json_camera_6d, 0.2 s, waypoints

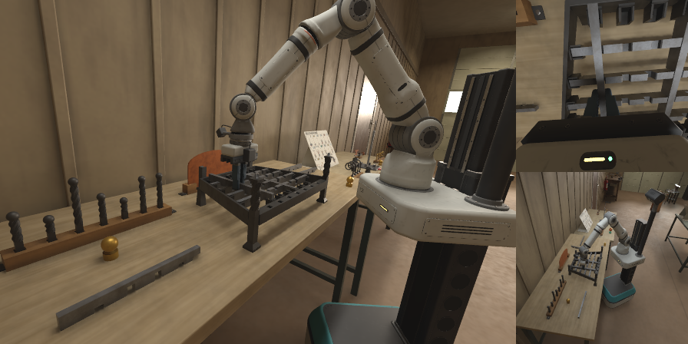R -58 37 722, -7 96 26, 60 -17 78, 12. Base. Camera 329, 7 -96 -26
{"arm": {"position": [-0.058, 0.037, 0.722], "rotation": [-0.796, -0.211, 0.568, 0.601, -0.167, 0.781], "gripper": 0.012}, "base": [0.000, 0.000, 0.000]}

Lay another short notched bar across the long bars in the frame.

{"arm": {"position": [-0.059, 0.041, 0.723], "rotation": [-0.796, -0.210, 0.567, 0.601, -0.167, 0.781], "gripper": 0.000}, "base": [0.000, 0.000, 0.000]}
